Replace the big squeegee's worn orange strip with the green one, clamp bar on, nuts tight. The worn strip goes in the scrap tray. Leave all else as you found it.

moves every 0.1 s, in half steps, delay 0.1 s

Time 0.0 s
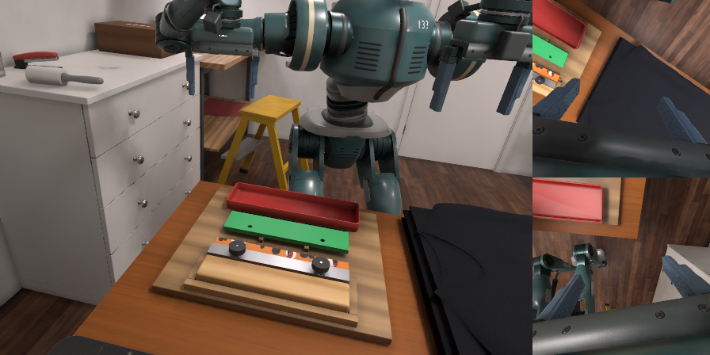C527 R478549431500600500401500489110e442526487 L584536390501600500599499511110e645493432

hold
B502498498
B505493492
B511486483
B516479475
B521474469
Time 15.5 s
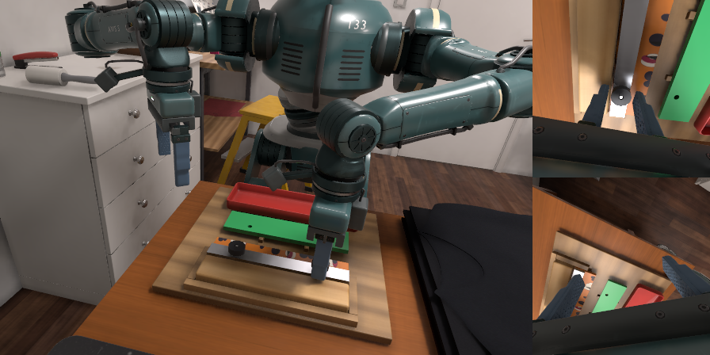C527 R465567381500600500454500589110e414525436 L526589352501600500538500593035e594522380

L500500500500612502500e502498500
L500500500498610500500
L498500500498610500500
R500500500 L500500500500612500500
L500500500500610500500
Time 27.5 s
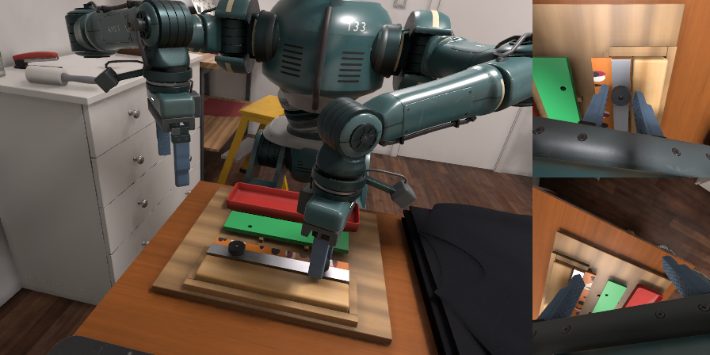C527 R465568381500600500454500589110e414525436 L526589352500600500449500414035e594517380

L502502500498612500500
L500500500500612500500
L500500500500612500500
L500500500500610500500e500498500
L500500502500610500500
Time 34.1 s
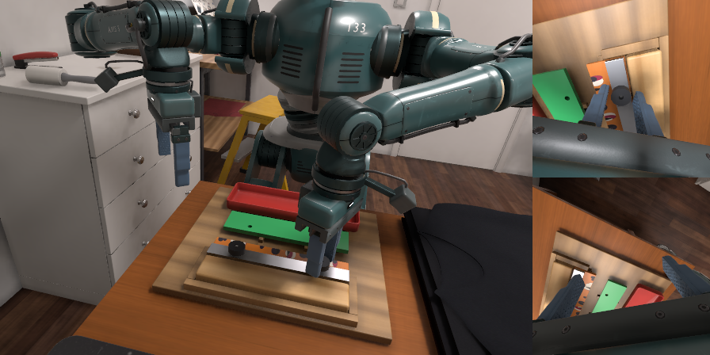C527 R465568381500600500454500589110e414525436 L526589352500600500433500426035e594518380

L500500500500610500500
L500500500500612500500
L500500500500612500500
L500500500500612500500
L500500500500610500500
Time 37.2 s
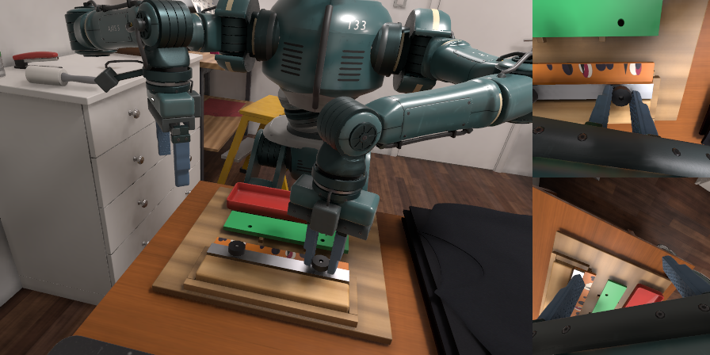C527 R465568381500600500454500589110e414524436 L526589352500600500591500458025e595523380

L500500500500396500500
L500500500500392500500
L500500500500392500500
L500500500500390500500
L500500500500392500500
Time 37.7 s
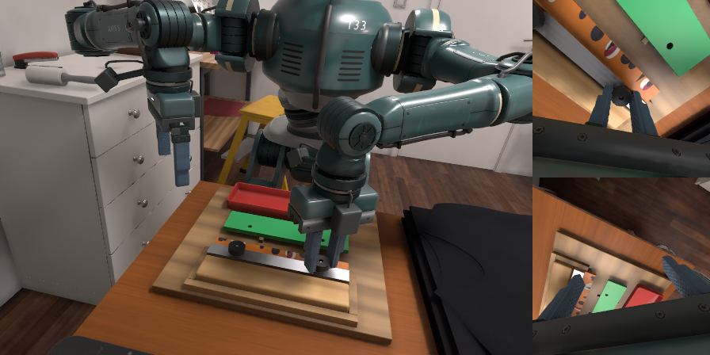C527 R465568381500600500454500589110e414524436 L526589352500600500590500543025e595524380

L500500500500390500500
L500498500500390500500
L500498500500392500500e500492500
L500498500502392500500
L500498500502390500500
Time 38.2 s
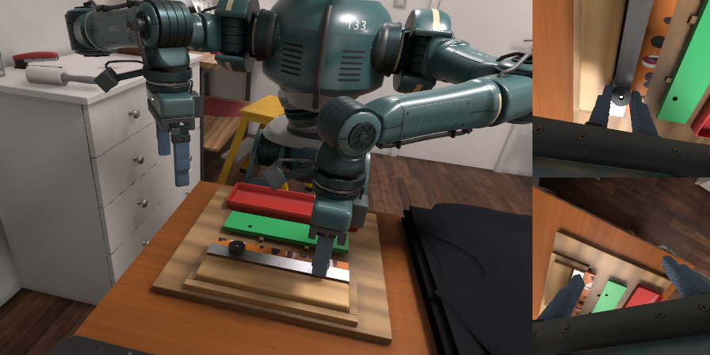C527 R465568381500600500454500589110e414524436 L526589352500600500515500599025e595523380

L500500500500390500500
L500500500500392500500
L500500500500390500500
L500500500500390500500
Re500500498 L500500500500392500500e498492500
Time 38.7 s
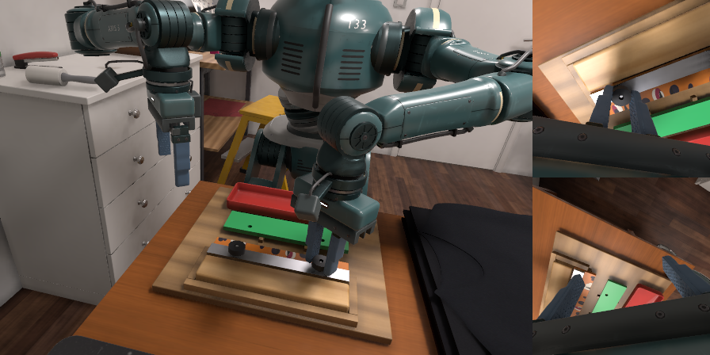C527 R465568381500600500454500589110e414524436 L526589352500600500425500566025e595523380

L500500500502390500500
L500500500500392500500
L500500500500390500500
L500500500500392500500
L500500500502390500500
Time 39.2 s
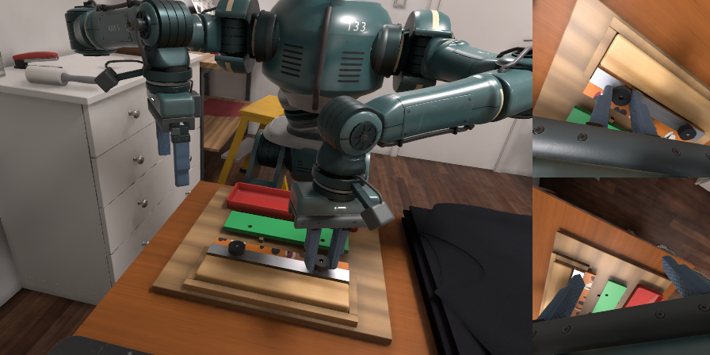C527 R465568381500600500454500589110e414524436 L526589352500600500403500475025e595522380

L500500500500390500500
L500498500500390500500
L500498500500392500500
L500500500502398500500
L500498500500434500500
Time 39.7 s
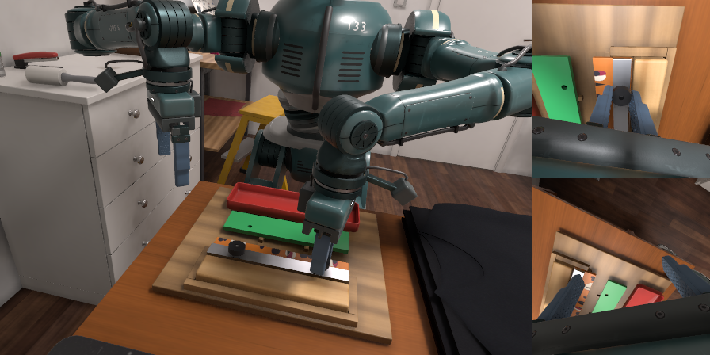C527 R465568381500600500454500589110e414524436 L526588352500600500468500405025e595521380

L500496500
hold
L500498500
hold
hold
R500500500500500500460e500490500 L500488500502500500500e498486500
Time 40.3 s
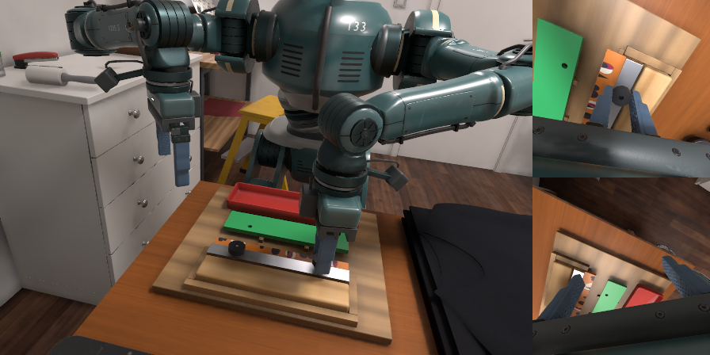C527 R465568381500600500454500589110e414524436 L526588352500600500497500400025e595521380

R500500500500500500460 L500476500
R500500500500500500460 L506474503500506500500
R500502500500500500460 L515484507500514500500
R500500500500500500460 L528492512500524500500
R502500498500502500460 L538498516500532500500
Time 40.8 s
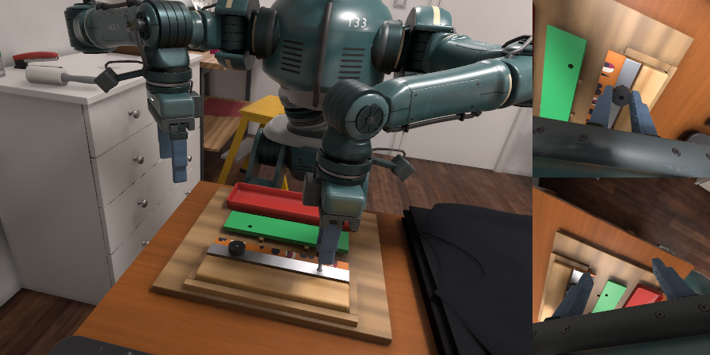C527 R465568381500600500454500589079e414523436 L527583353500600500492500400025e596517380

R512506490500510500465 L542500516500536500500
R524512480500518500500 L540500516500538500500
R541520469500528500500 L540500516500538498500
R550524461500534500500 L541500518500536498500
R555526458500538500500 L541502518500536500500
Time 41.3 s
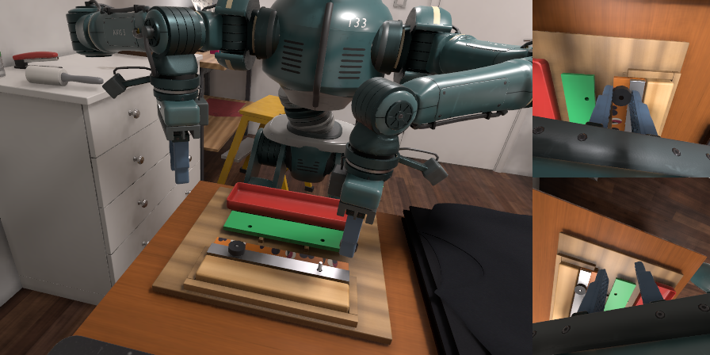C527 R470570377500600500465500594035e418524432 L538583357500600500461500408025e607517382

R553526457500538500500 L540508516500536500500
R555528458500538500500 L536520515500532500500
R554528455500538500500 L530534512500526498500
R553526457500538500500 L519546508500516500500
R551528459500536500500 L506552503
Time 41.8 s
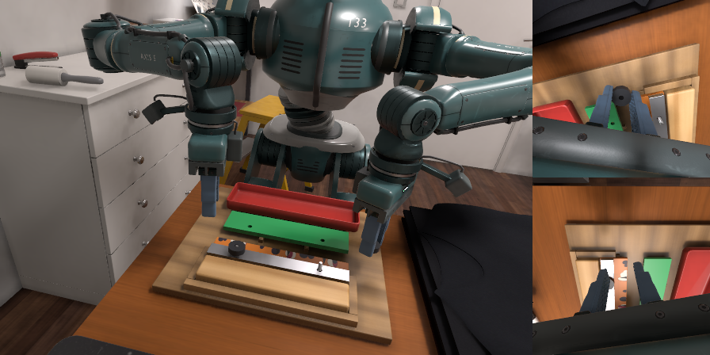C527 R484577366500600500499500600035e431527419 L547587361500600500436500423025e617518385

R541532467498528500500e544510472 L502542500
R527532479498518500500e525508487 L500524498
R512520490 L498510500
R505510497500504500500
hold
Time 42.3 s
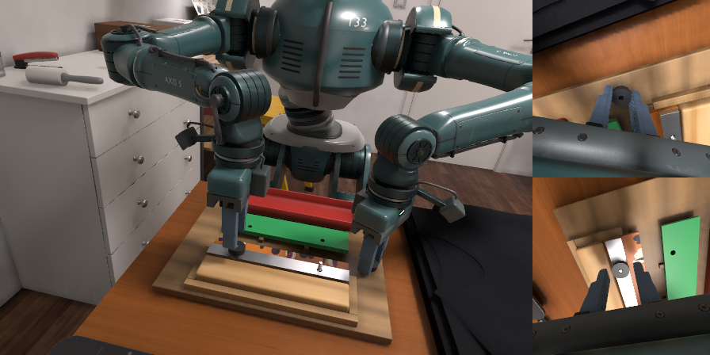C527 R493584359500600500521500598035e440530413 L548596362500600500434500425025e617523385

hold
R502508498 L500500500500500500510
R505518495
R505524497
R500520498498500498500 L500496500
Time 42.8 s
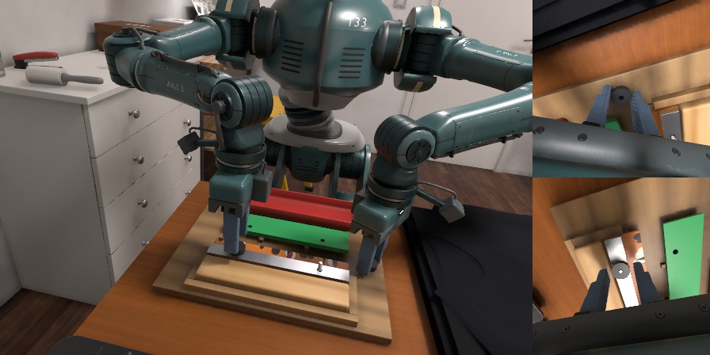C527 R494587359500600500522500598035e441531413 L548596362500600500433500425033e617523385

R500512500 L500480500
L504460499
L521444498
R500500500 L537442497
L544450496
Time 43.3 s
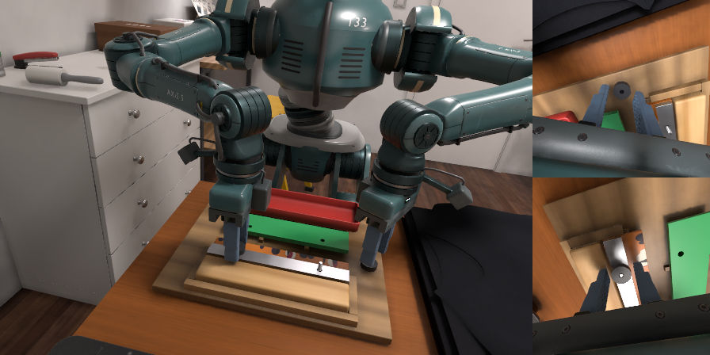C527 R494589358501600500522500598035e441533413 L550589362500600500434500425035e620519386

L540464496
L523482498
L508494500
hold
L500500500
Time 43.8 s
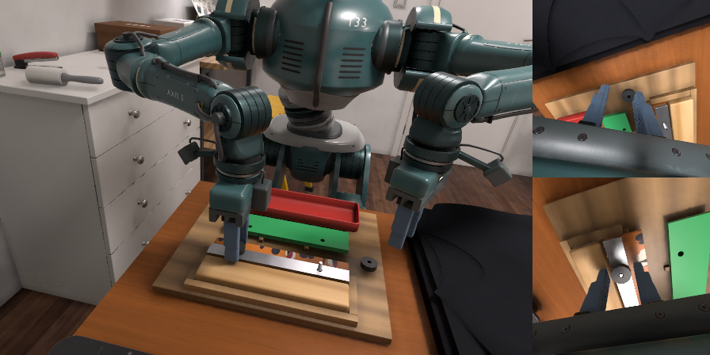C527 R494589358501600500522500598035e441533413 L558581361500600500434500425035e626516389

R500500500500500500481 L500500500500504500500
L500500500500520500500
R500500500500492500500 L500500500500536500500
R500500500500452500500 L500500500500546498500e498492500
R500500500500410502500 L500500500500548500500
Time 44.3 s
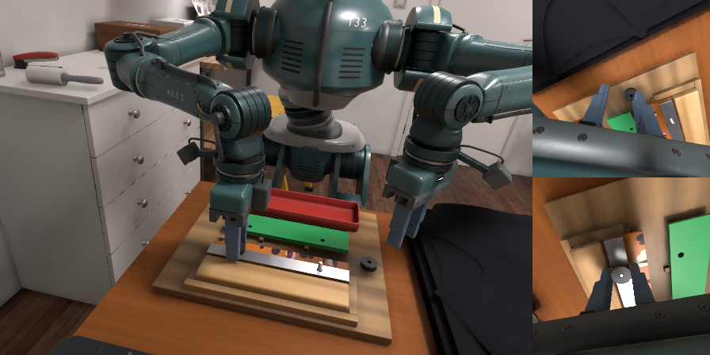C527 R494589358501600500516500599026e441533413 L558581361500600500422500438035e626516389

R500500500500388502500e500490500 L498500500500548500500
R500500500500384500500 L500500500500548500500
R500500500500384500500 L500500500500548500500
R500500500498384500500 L500500500500548500500
R500500502498384500500e496490501 L500500500500548500500
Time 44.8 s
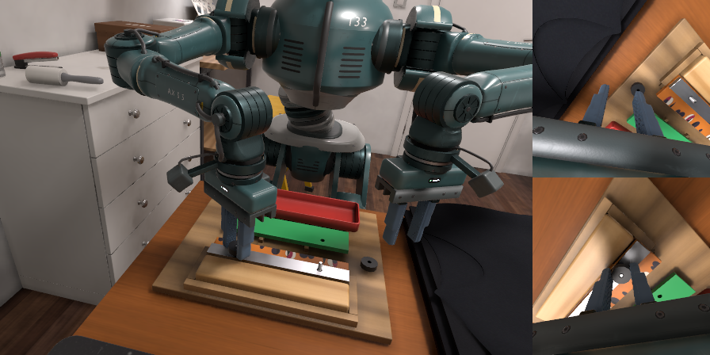C527 R494589358500600501426500567026e442531413 L558581361500600500403500478035e626515389

R500500502498384500500 L500500500500548500500
R500500500500384500500 L500500500500546500500
R500500500500384498500 L500500500498544500500
R500500500500386498500e498496502 L500500500498528500500
R498500500498386500500 L500500500500510500500
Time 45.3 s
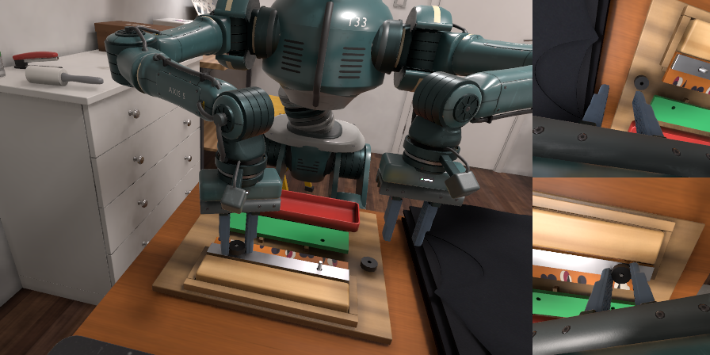C527 R495589358500600501405500469026e442530412 L558581361500600500402500519035e626516389

R498500500498384500500
R498500500500384500500e495492503
R498500500500384500500
R498500500500384500500
R498500500498384500500
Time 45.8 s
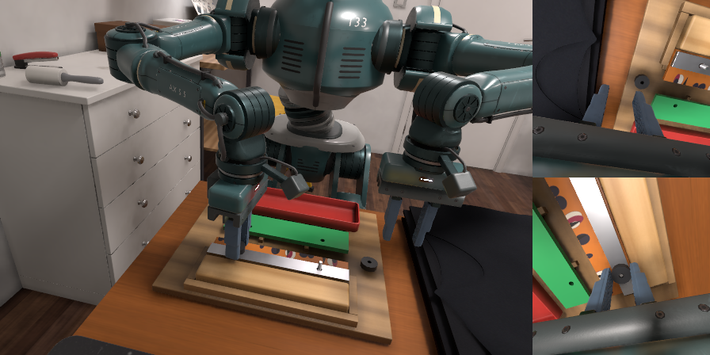C527 R495589359499600500480500402026e442529412 L558581361500600500402500520035e626516389

R496500499498386500500e496490501
R496498499498384500500
R496498497498384500500
R498498498498384500500
R498498498498384500500
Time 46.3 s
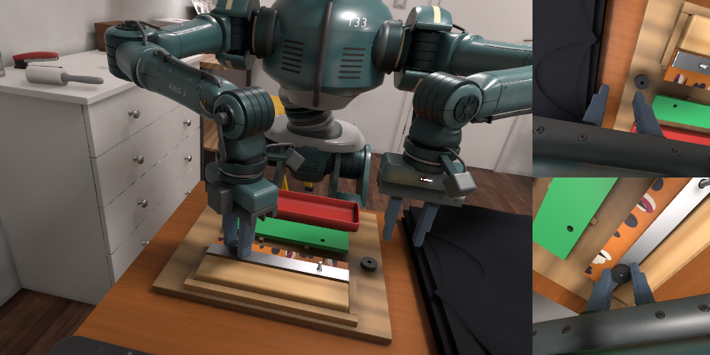C527 R495589359499600501574501433026e442528412 L558581361500600500402500520035e626516389

R498498498498384500500e495494503
R498498498498384498500
R498498498498384498500
R498498498498392498500e498494500
R500498498498432498500
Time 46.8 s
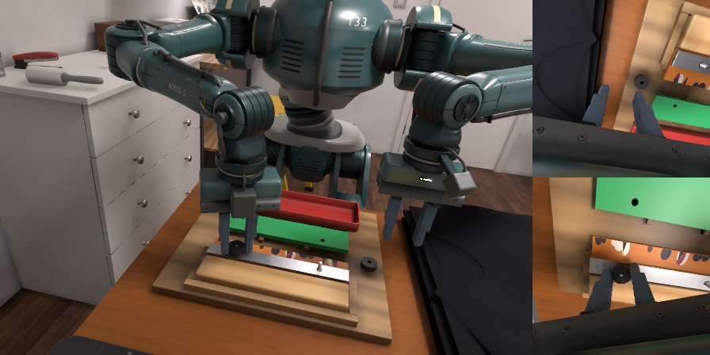C527 R494589359499600500595501530026e442527412 L558581361500600500402500520035e626516389

R500498498498472498500
hold
hold
R500498498498546498510
R500500498500590498500
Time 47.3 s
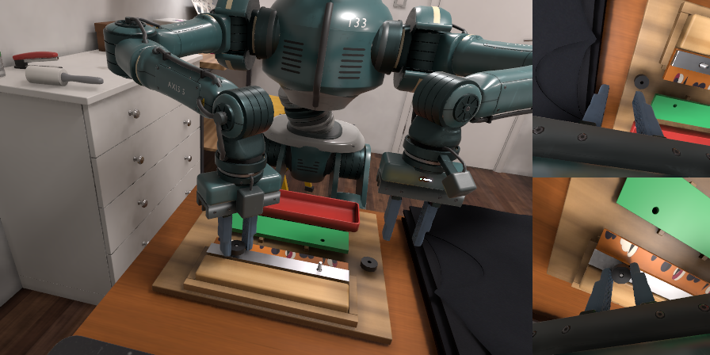C527 R494589359499600500588501547026e441527412 L557581361500600500402500520035e626516389

R500500500500610498500
R500500500500612500500e500500500
R500500502500612500500
R502500500502612500500
R500502500502610500500e505500497
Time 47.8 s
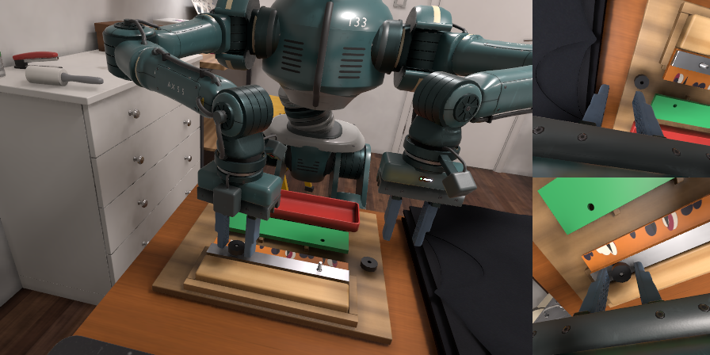C527 R494589358500600499588500453036e441527412 L558581361500600500402500520035e626516389

R500502500502612500500
R500500502500612500500
R502500502500610500500
R500500500500610500500e500500500
R500500500502610500500
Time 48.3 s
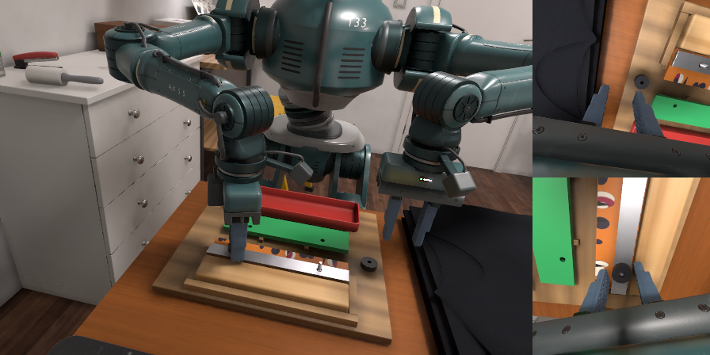C527 R494589359499600500507500400036e441529412 L558581361500600500402500520035e626516389

R500498500502612500500
R502500500500612500500
R500500498500612500500e500500500
R500500500500610500500
R500500500500610500500
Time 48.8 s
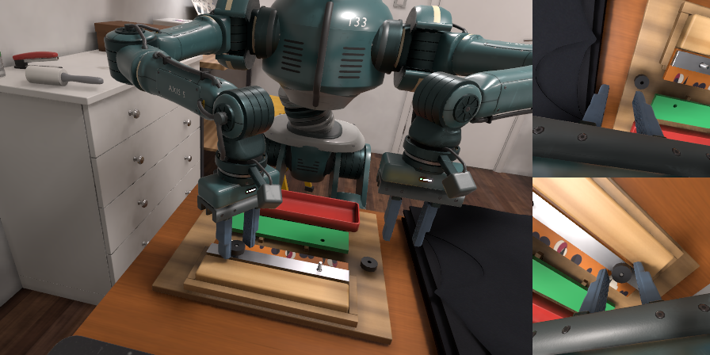C527 R494589358500600500419500441036e442529412 L558581361500600500402500520035e626516389

R500500500500610498500
R500500500500610498500e498502502
R500500500502612500500
R500500500502612500500
R500502500502612500500e502504498
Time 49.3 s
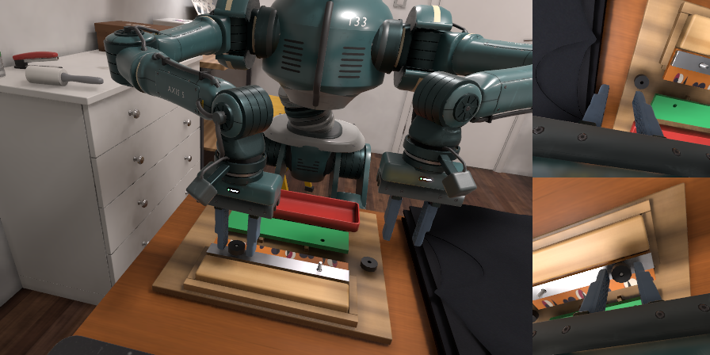C527 R495589358500600500407500537036e442530412 L558580361500600500402500520035e626516389

R500500500500612500500
R502498500500612500500
R500500500500612500500
R500500500500602500500e500502500
R500500500500566500500
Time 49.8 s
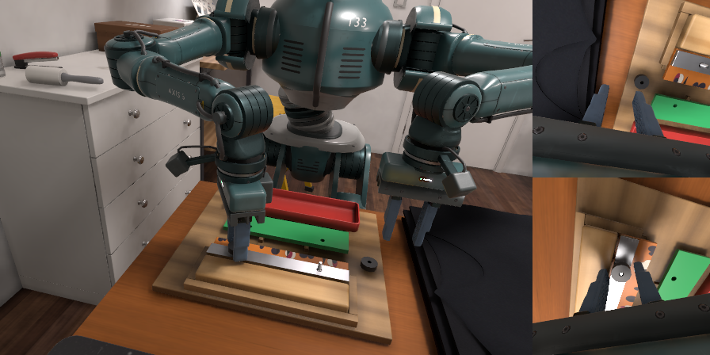C527 R495589358500600500481500598036e442532413 L557581361500600500402500520035e626516389

R500500500500526500500
hold
hold
R500500500500500500487
hold
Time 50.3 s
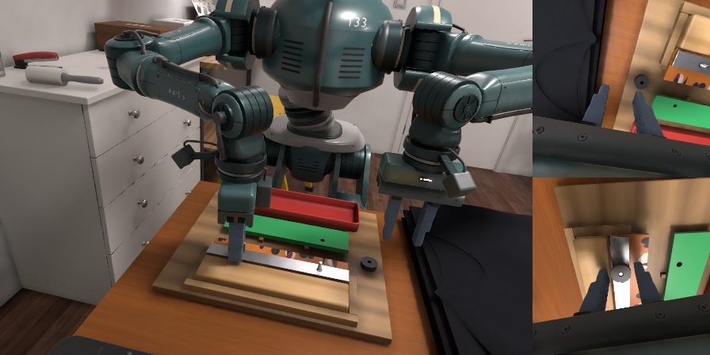C527 R495589358500600500501500600036e442532413 L558581361500600500402500520035e626516389

hold
hold
R500500500500492500500
R500500500500454500497
R500500500500414500500
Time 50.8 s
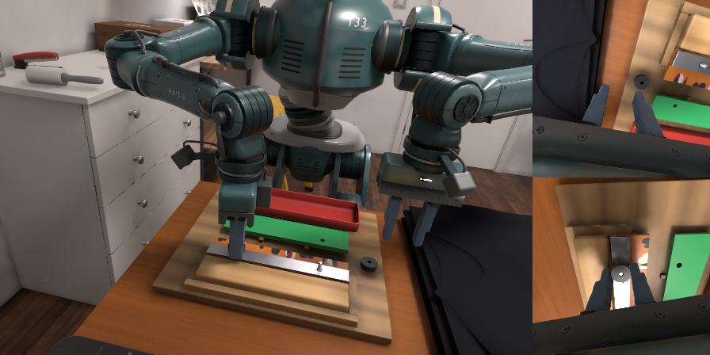C527 R495589358500600500495500600025e442532413 L558581361500600500402500520035e626516389

R500500500500392500500e498492502
R500500500500388500500
R500500500498386500500
R500500500498386500500
R500500500500386500500e503490496
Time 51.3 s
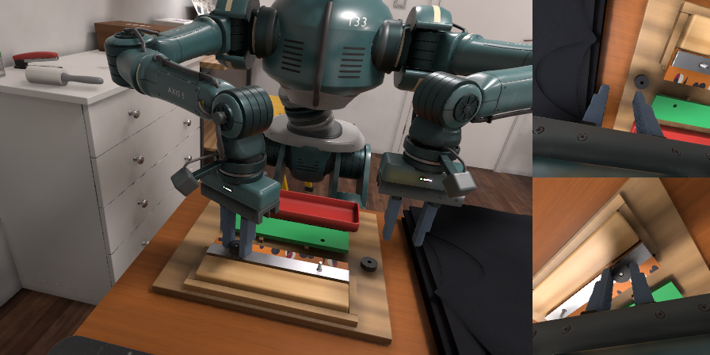C527 R495589359500600500415500553025e442531413 L558581361500600500402500520035e626516389

R502500500500386500500
R502500500498388500500
R502500500498388500500
R500500500500388500500e500494500
R502500500500386500500
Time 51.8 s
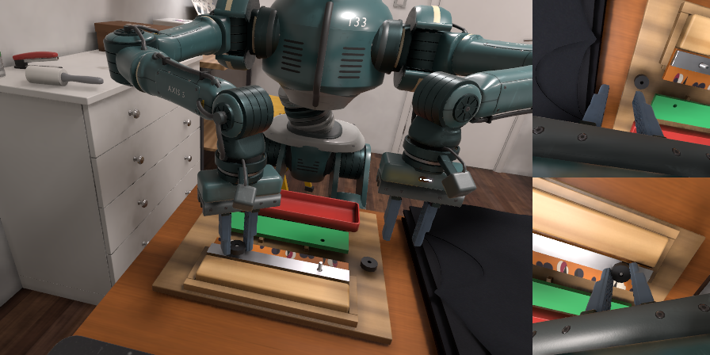C527 R494589359500600500411500455025e441530412 L557581361500600500402500520035e626516389

R502500500500388500500
R502500500500388500500e500496500
R500500500498388500500
R500500500498388500500
R500500500500386500500e498492502
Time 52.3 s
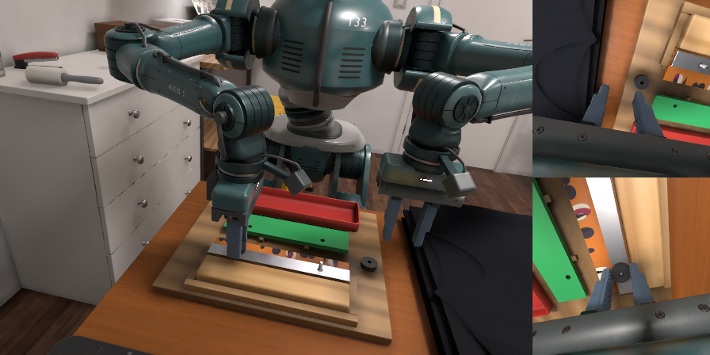C527 R495589359500600500492500400025e442529412 L558581361500600500402500520035e626516389

R500500500500388500500
R500500500498386500500
R500498500498388500500
R500498500498386500500e500492498
R500500500498386500500
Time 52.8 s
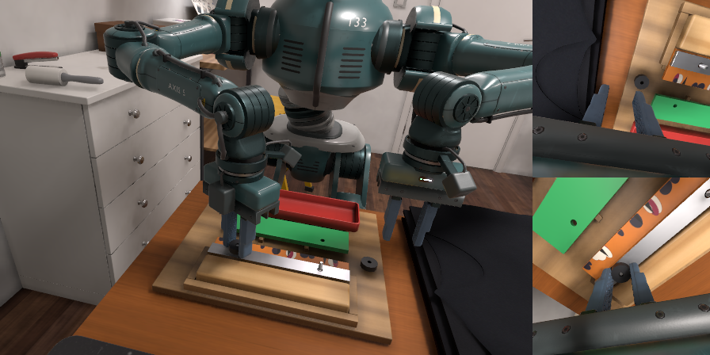C527 R495589359500600500581500441025e442528412 L558581361500600500402500520035e626516389

R500498500498386500500
R500498500500386500500
R500498500500388500500e500496500
R500498500498396500500
R500498500498432500500
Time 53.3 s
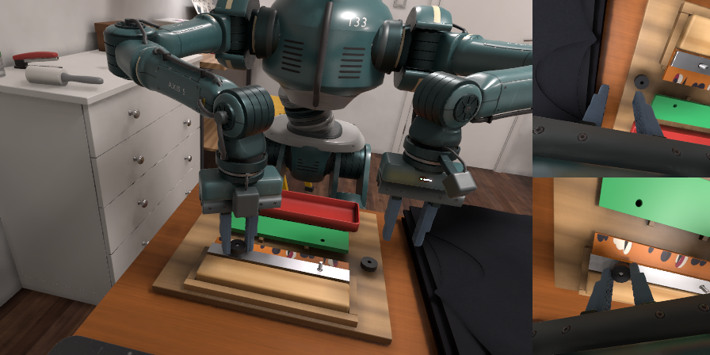C527 R495589359500600500593500538025e442527412 L558580361500600500402500520035e626516389

R500498500500472500500
hold
hold
R500500500500546500510
R500500500500592500500e498496502
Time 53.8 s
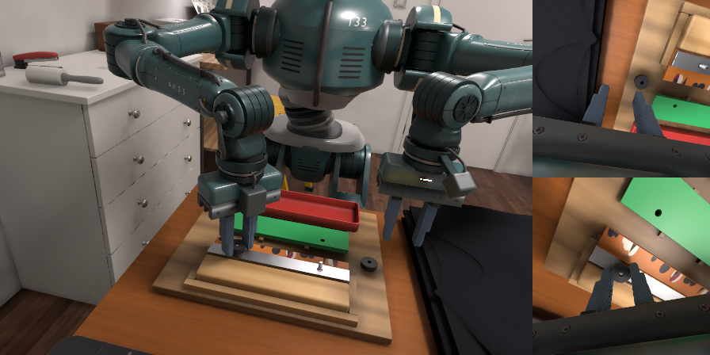C527 R495589359500600500584500554025e441527412 L558581361500600500402500520035e626516389

R500500500500612500500
R498500500500614500500
R500500500502614500500
R500500500502616500500e505500497
R500500500500612500500
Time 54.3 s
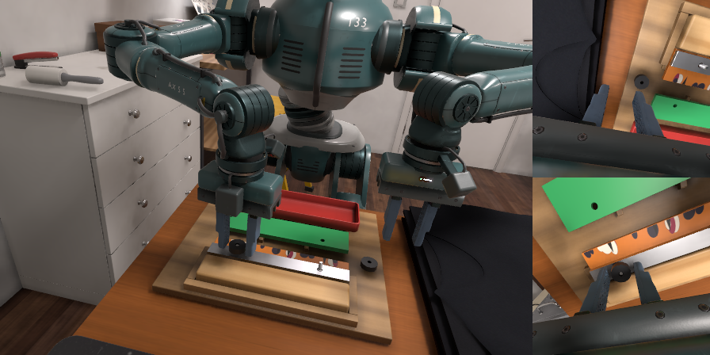C527 R495589358500600500591500458035e441528412 L557581361500600500402500520035e626516389

R500500500500614500500
R500500500500612500500
R500502500502614500500e500500502
R500502500502614500500
R500500500500614500500
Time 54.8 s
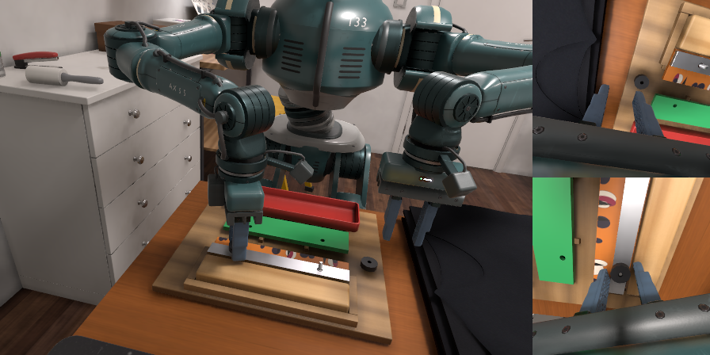C527 R495589358499600500510500401035e442528412 L558580361500600500402500520035e626516389

R500500502500612500500e495502503
R500500500500614500500
R500500500502614500500
R500500500502614498500
R500500500500612500500e498498502
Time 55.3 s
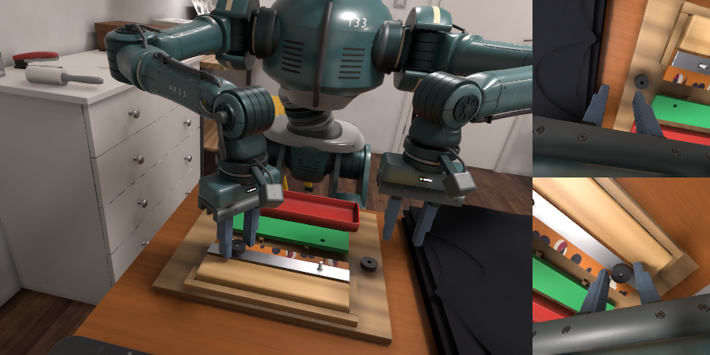C527 R495589359500600501420500440035e442529412 L558581361500600500402500520035e626516389

R500500500500612500500
R502500500500614500500
R500502500500614500500
R500500500500616500500
R500500500502614500500e500504502
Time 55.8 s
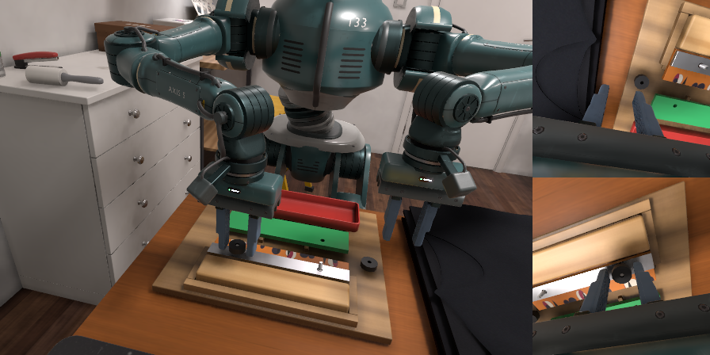C527 R495589358500600500407500537035e442530412 L557581361500600500402500520035e626516389

R500500500502614498500
R500500500500612500500e498500502
R500500500500612500500
R500500500500614500500
R500500500500612500500e502504498
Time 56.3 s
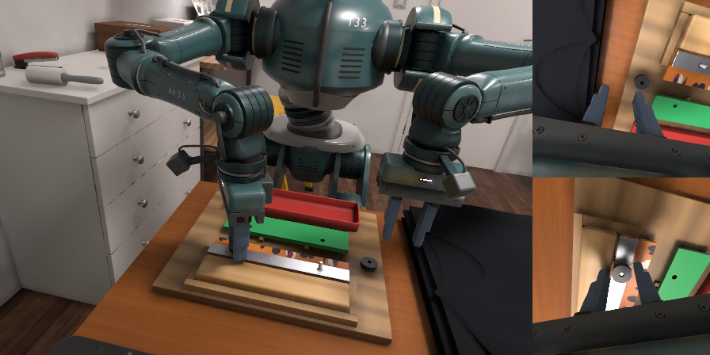C527 R495589358500600500484500599035e442531413 L558581361500600500402500520035e626516389

R500502500500606500500
R500500500500568500500
hold
hold
hold
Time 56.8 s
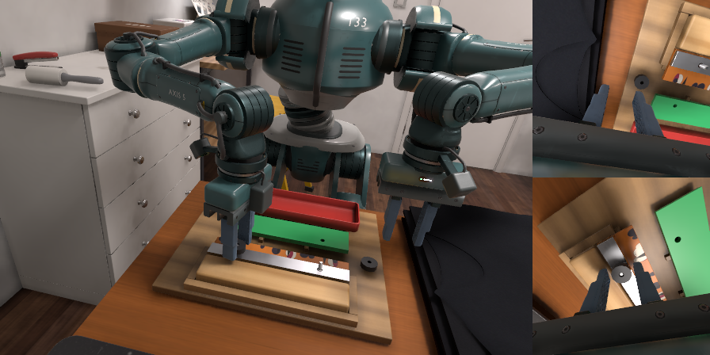C527 R495589359500600499544500590035e442533413 L558581361500600500402500520035e626516389

R500500500500500500488
hold
hold
hold
R500500500500476500500
R500500500500432500497
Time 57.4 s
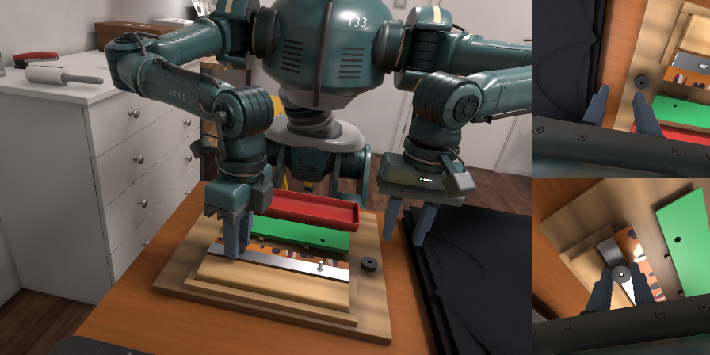C527 R495589359500600500544500590026e441533413 L558581361500600500402500520035e626516389

R500500500500400500500e500490498
R500500500500388500500
R500500500500386500500
R500500498498386500500
R500500498498386500500e500490498
